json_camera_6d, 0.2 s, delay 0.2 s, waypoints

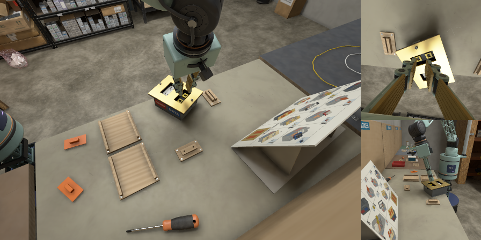R 15 -118 622, -5 27 96, -92 35 -15, 24. Base. Camera 570, -1 -57 -82
{"arm": {"position": [0.015, -0.118, 0.622], "rotation": [0.381, 0.896, -0.229, -0.923, 0.354, -0.150], "gripper": 0.024}, "base": [0.000, 0.000, 0.000]}

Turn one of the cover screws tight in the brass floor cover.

{"arm": {"position": [0.034, -0.107, 0.616], "rotation": [0.874, 0.430, -0.227, -0.486, 0.753, -0.443], "gripper": 0.024}, "base": [0.000, 0.000, 0.000]}
